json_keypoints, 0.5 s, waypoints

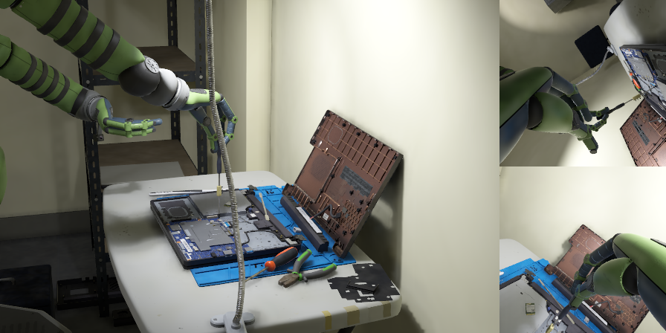R 646 -341 193, 34 15 -93, 87 33 37, 1, tips 17 33 146, 24 49 142, 6 50 141. L 532 -168 201, 90 -43 0, 43 90 1, 26, tips 15 -20 147, 23 -62 144, 7 -62 144. Camera 354 -1687 597, 25 92 -31, 97 -26 0
{"right": {"points": [604.9, -359.3, 304.6, 636.8, -345.0, 189.3, 655.4, -337.9, 197.3], "thumb": [16.9, 32.9, 146.4], "index": [24.3, 48.8, 142.2], "middle": [5.8, 49.8, 141.2]}, "left": {"points": [423.7, -116.6, 200.9, 542.0, -147.5, 200.9, 521.9, -189.4, 200.6], "thumb": [15.0, -20.4, 146.6], "index": [22.7, -61.7, 143.9], "middle": [6.7, -62.1, 143.8]}}

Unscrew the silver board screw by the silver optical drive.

{"right": {"points": [614.1, -374.6, 299.7, 638.7, -350.0, 184.4, 652.7, -337.8, 191.7], "thumb": [17.4, 47.2, 145.3], "index": [21.0, 37.9, 136.8], "middle": [5.7, 43.2, 138.0]}, "left": {"points": [424.0, -116.7, 200.8, 542.3, -147.4, 200.7, 522.1, -189.6, 200.4], "thumb": [15.2, -19.7, 146.3], "middle": [6.6, -61.6, 143.8]}}
